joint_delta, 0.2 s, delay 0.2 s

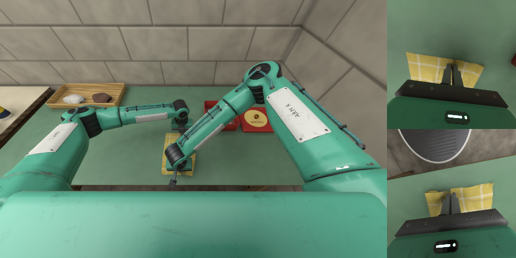R joints 89 -3 -126 113 70 -59 123, 335 63 14, 5 0 -100, 0 100 0, 2. L joints 67 24 -92 92 71 -81 -111, 547 63 14, -5 0 -100, 0 -100 0, 5. Torso joints 683. Base. Head 0 54. Camera 127 1 664, 58 0 -81, 0 -100 0

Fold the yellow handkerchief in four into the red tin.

R505500505505504496502502 L504501502503506493500502 B500500500
